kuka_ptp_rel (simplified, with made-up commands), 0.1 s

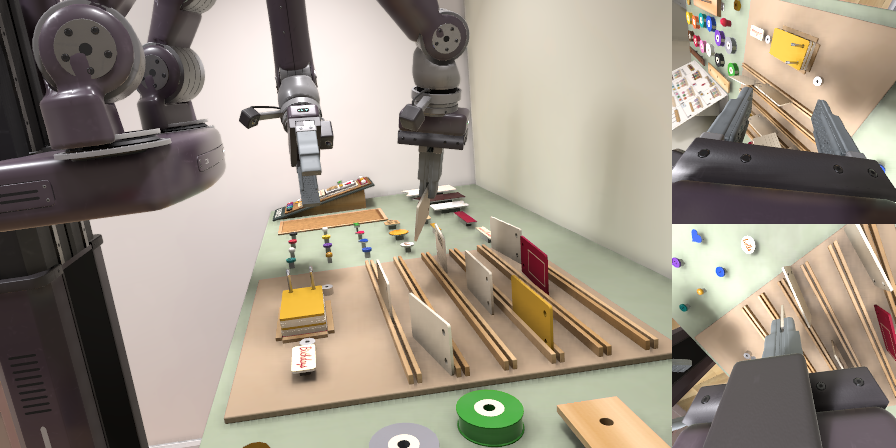R joints -11 29 39 73 21 44 -69, 468 -50 139, -10 24 -97, 90 -40 -19, 2. L joints -17 24 24 132 107 45 -86, 289 -41 169, -1 -71 -70, -8 70 -71, 70. Torso joints 750. Base. Camera 275 -832 292, 5 97 -23, 99 -9 -12

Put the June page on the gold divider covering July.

R: PTP_REL {A1 1.01, A2 -1.32, A3 0.91, A4 1.67, A5 2.43, A6 -0.13, A7 0.67}
R: GRIP(0.4)
L: PTP_REL {A1 0.07, A2 -0.16, A3 0.14, A4 -0.27, A5 -0.48, A6 -0.12, A7 -1.30}
